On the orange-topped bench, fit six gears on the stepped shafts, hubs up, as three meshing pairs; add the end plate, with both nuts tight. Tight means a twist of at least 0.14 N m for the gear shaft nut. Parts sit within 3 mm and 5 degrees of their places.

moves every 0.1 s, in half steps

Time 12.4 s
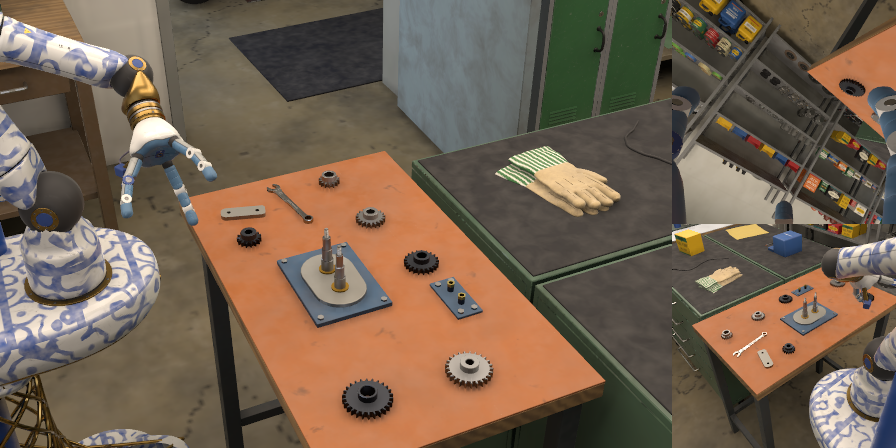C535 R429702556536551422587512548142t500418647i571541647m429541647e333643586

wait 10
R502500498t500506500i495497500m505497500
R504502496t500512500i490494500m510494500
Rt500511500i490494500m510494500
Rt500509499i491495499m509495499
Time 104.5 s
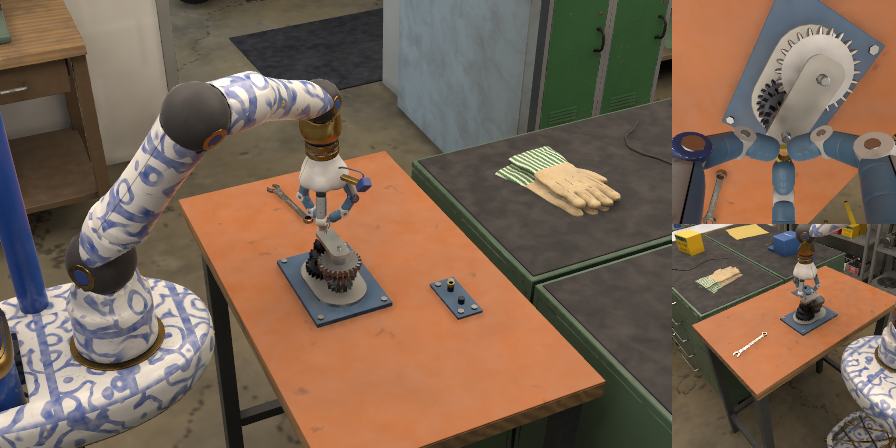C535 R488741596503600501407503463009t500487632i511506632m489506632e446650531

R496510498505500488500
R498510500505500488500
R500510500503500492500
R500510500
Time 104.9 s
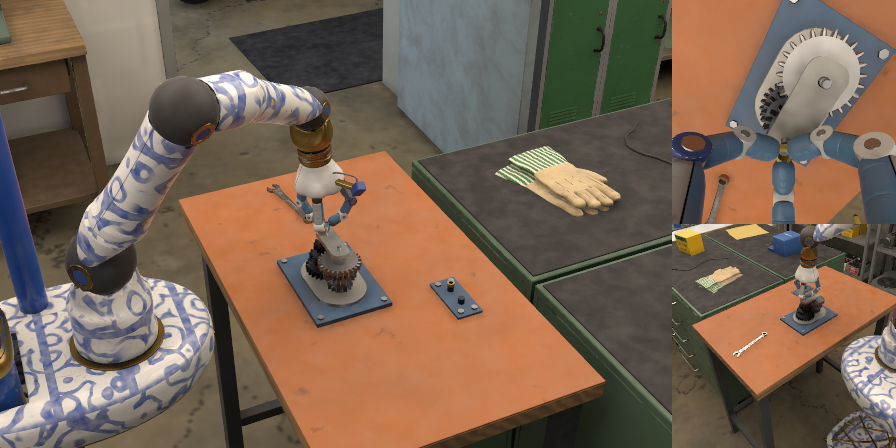C535 R488744596509600503408510463009t500487632i511506632m489506632e442648531

R500510500
R500510500
R500510500
R500508500500500498500
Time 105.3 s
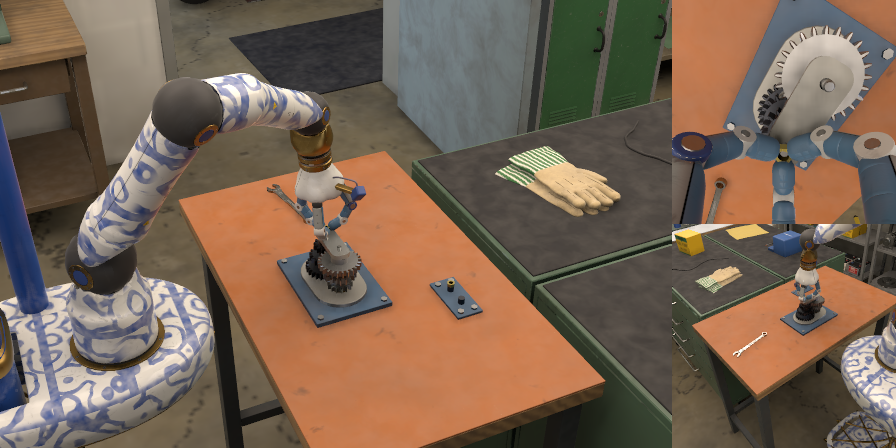C535 R488746596509600503408510463009t500487632i511506632m489506632e443649531

R500506500
R500504500
hold
hold
R500500500
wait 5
Rt500502499i497498499m502499499
Rt500499500i499500500m501500500
Ri501500500m499500500
Rt500498500i502501500m499501500
Rt500498500m498501500
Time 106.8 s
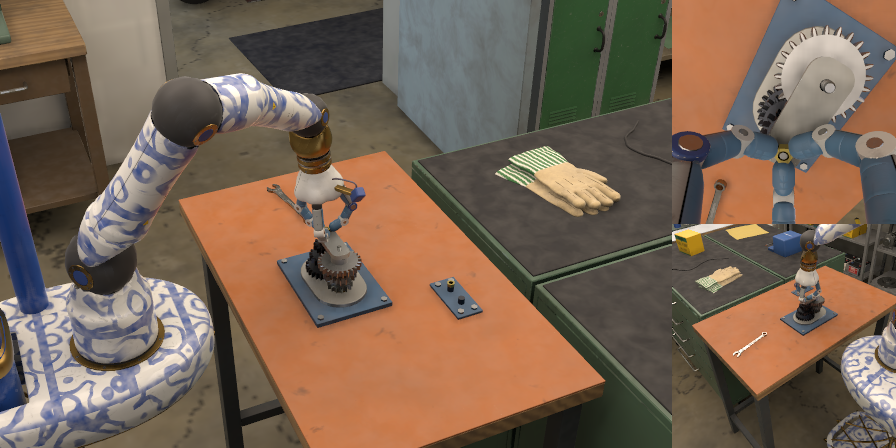C535 R488746596510599503408511463012t500485632i512506633m488507632e443648531

Rt500497500i502502500m497502500
Ri502502500
Ri502502500
Rt500499500i502501500m499501500
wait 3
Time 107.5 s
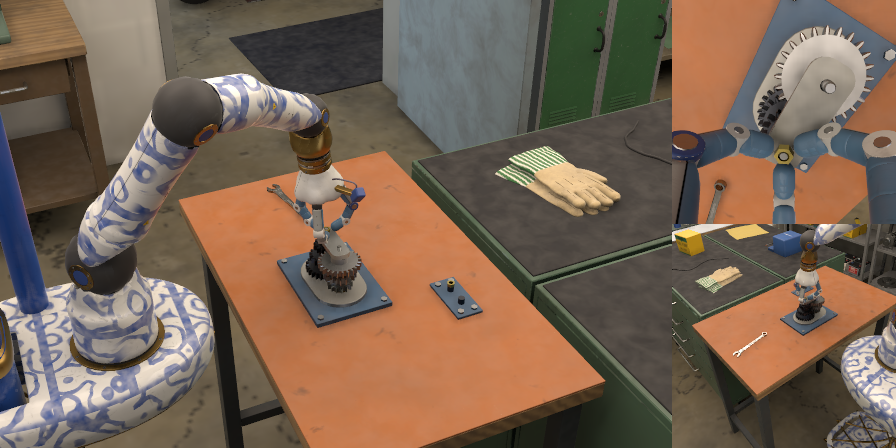C535 R488747596510599503408511463019t500482632i515509633m485509632e443649531

R500498502497500506500m499500501
R500496502494500518500
R500498502494500520500
hold
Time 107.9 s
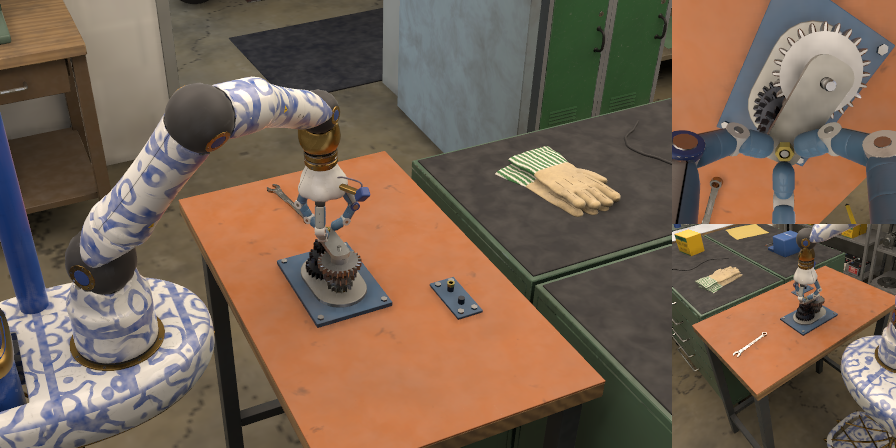C535 R488746596501600501407501463019t500482632i515509633m485509633e448652531

hold
hold
hold
R500498500500504500500t500505500i496498500m505498500
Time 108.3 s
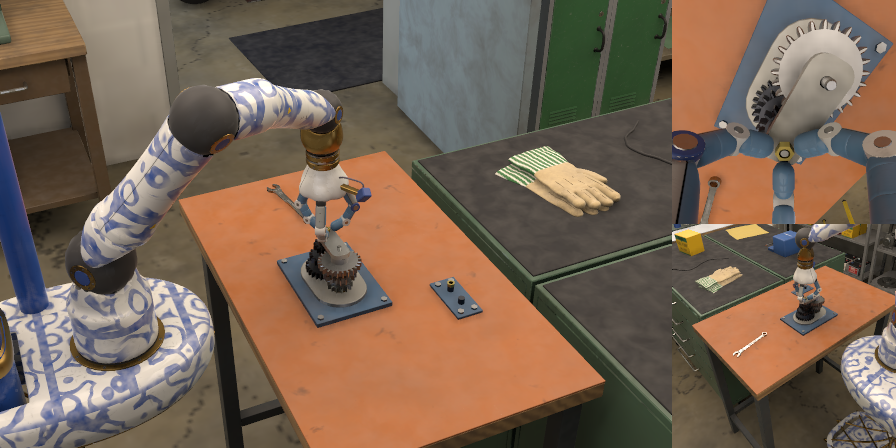C535 R487746596500600500407500463019t500482632i515509633m485509633e448652531

R500498500500506500500
R500498500500508500500t500505500i495498500m505497500
R500500500500510500500t500499500i498499500m505497500
R500500500500524500500i500500499m505497500
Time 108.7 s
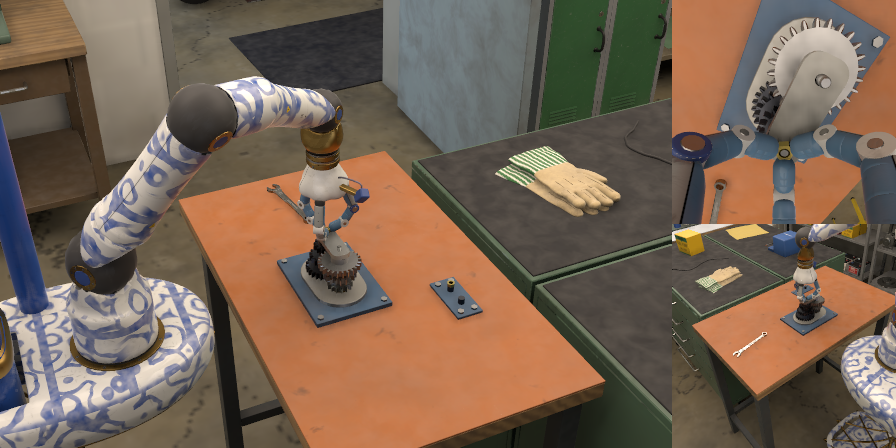C535 R488746596500600500405500470011t500486633i512507633m490506633e448651532

R500500500500542500500t500501499i498499498m501499498
R500500500500572500500t500504498i495497497m504498496
R500500500500600500500t500506497i492496495m506496494
R500498500500612500500i492496495
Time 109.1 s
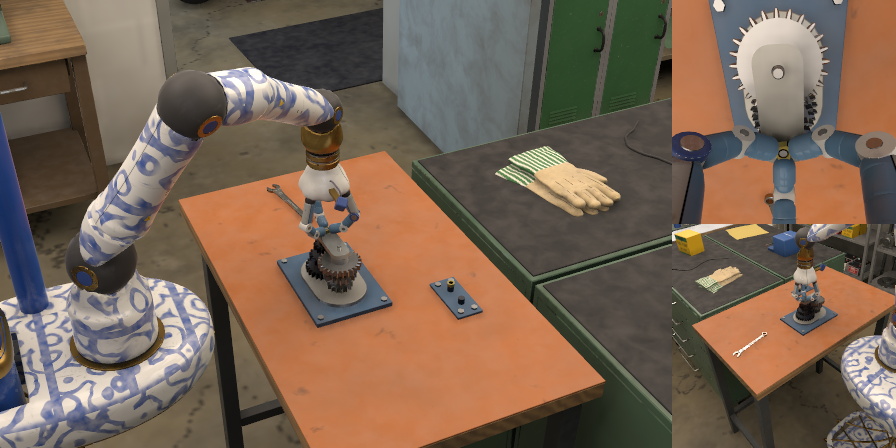C535 R488746596500600500404500528009t500486632i511506632m491505632e444648536

R500498500500614500500t500506497i492496495m507496495
R500498500500614500500
R500498500502614500500m508496495
R498500500502614498500
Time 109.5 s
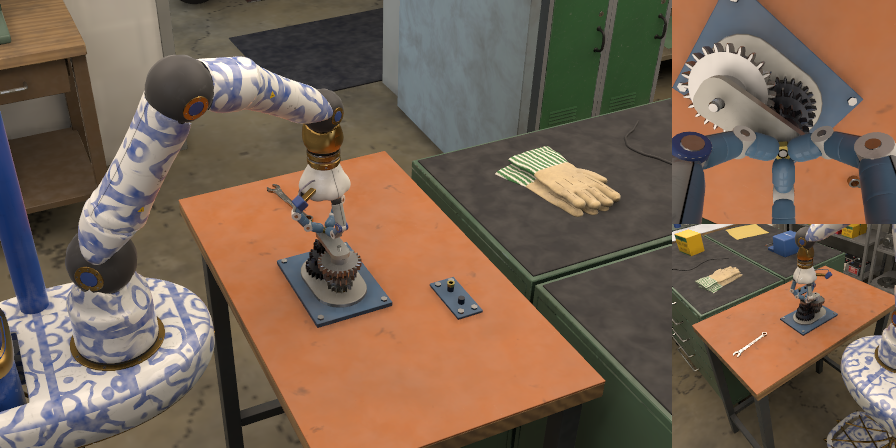C535 R488746596500600500456500590008t500487632i510506632m490505632e439645542

R498500500500612500500
R498500500500612500500
R498500500500614500500
R496500500500614500500
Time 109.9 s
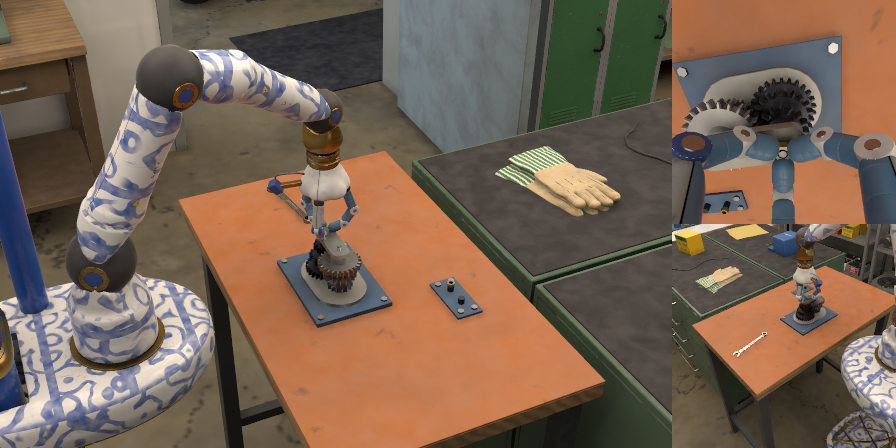C535 R488746596500600500527500596008t500487632i510506632m490505633e435644547

R498500502500614500500e491496511
R498500502500614500500
R496500502502614500500
R496500502502612500500
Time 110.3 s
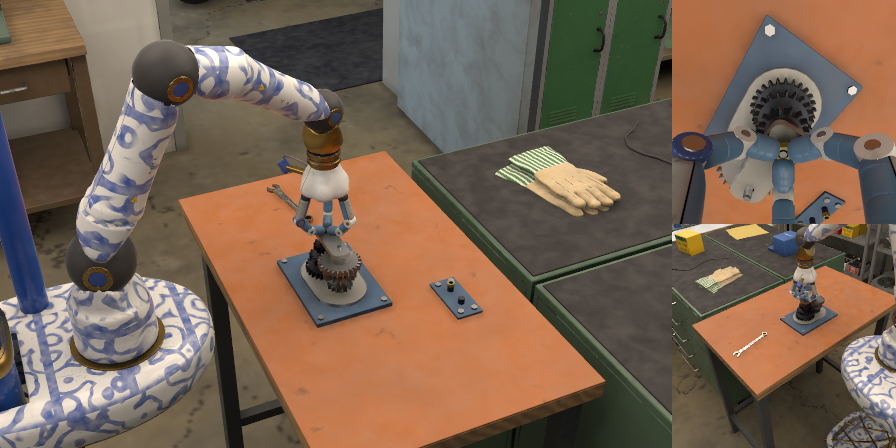C535 R488746595500600500594500535008t500488632i509507632m490505633e433643550

R496500502500612500500
R498500502500614500500
R498500502500614500500
R498500504500614500500
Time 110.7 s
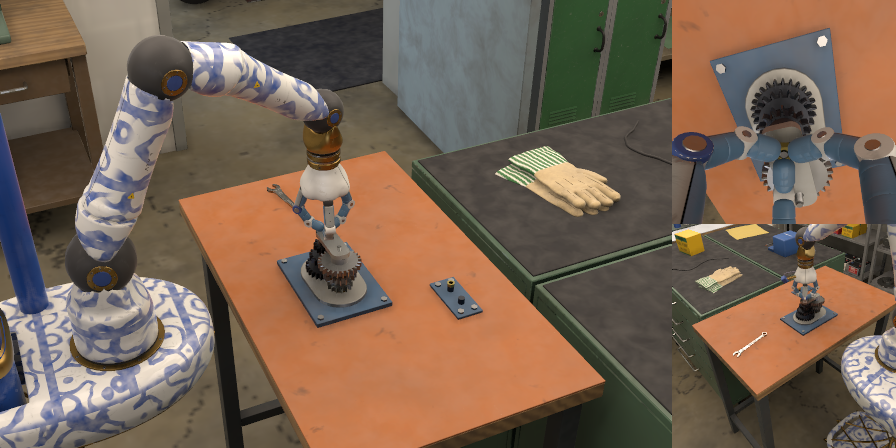C535 R488746595500600500589500454008t500488632i510507632m490506633e431642553

R498500504500614500500
R498500504500614498500
R498500502500612498500
R498500502500612500500
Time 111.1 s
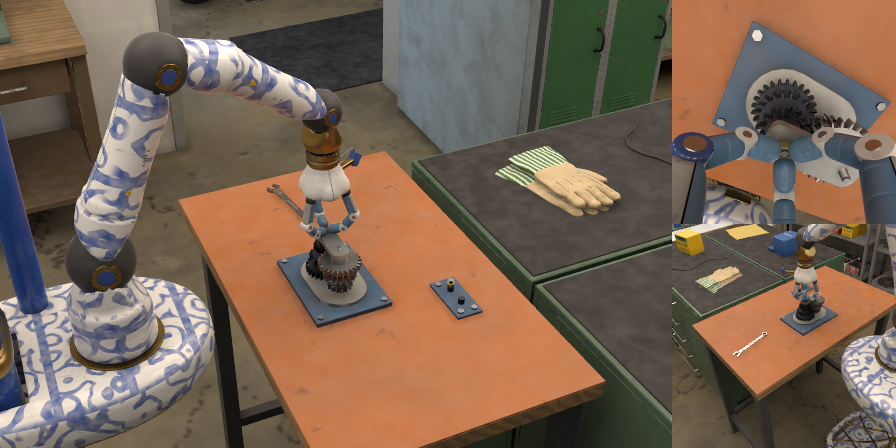C535 R488746595500600500526500403008t500489632i510507632m490506633e429642556

R498502502500606500500m510496493
R498502504500568500500
R498502504500526500500
hold
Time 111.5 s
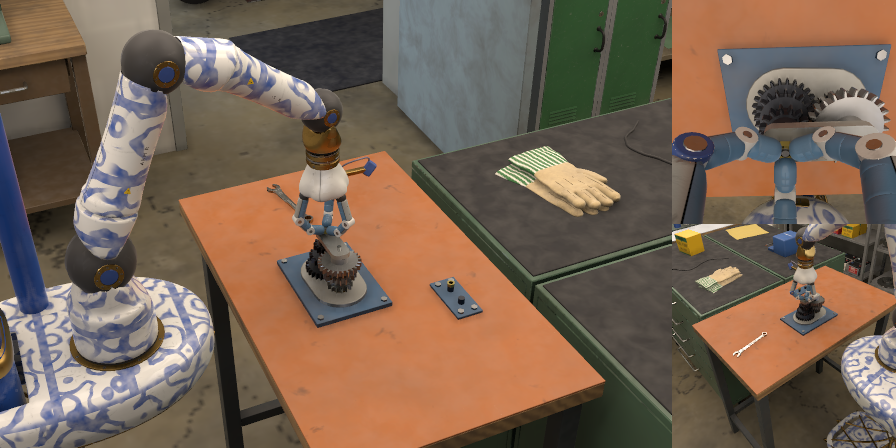C535 R488746595500600500484500401008t500489631i511507632m491507633e428642558

hold
R500502500500494500500t500503498i495496496m507496495
R500504498500492500500t500501500i498498499m502499499
R500504498500492500500t500499500i501500500m500501500
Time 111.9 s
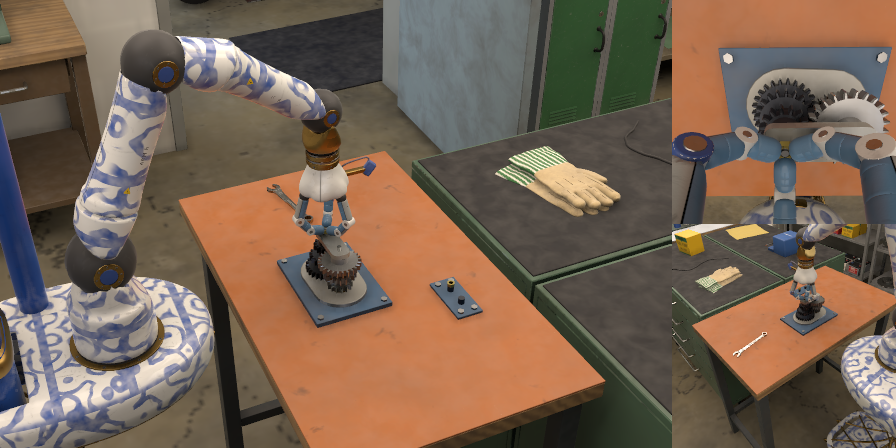C535 R488746595500600500487500401008t500489632i511507632m490506633e428642557

R500504498500488500500i501501500m499501500
R500504498498474500500t500498500i502501500m498501500
R500502500498454500500t500497500i503501500m498501500e509502491
R500502500498426502500t500495500i504502500m496502500
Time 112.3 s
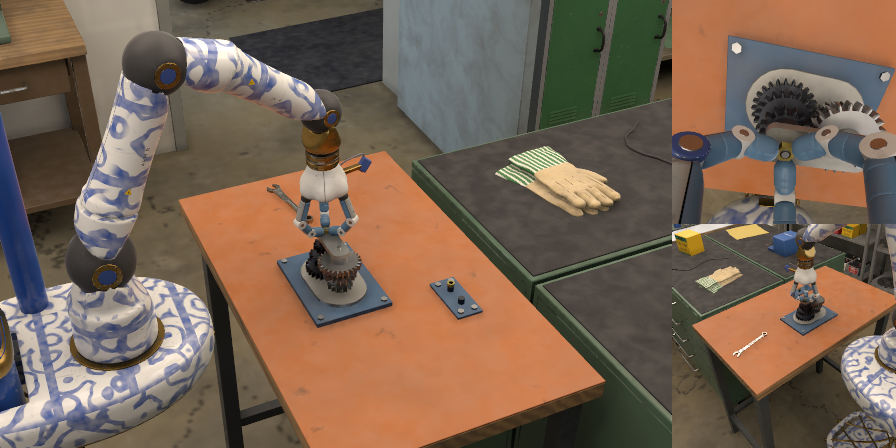C535 R488746595500600500512500401013t500486631i513509632m488508633e429642557

R500500498500400502500
R500500500500388500500t500498500i501501500m497502499
R500500500500386500500t500499501m498501500
R500500500500386500500i500499500m499500500
